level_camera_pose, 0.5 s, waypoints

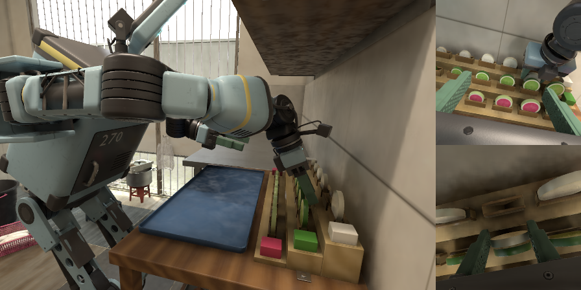R 226 217 504, 46 88 -12, -27 1 -96, 51. L 74 126 640, 94 21 -26, -26 0 -96, 100. Base. Camera 310, 1 21 98, 100 -3 0
R557554376546588488473501404051 L519532410594521474474500404100 B500500500

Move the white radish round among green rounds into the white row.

R563544374546588488473501404050 L519531410
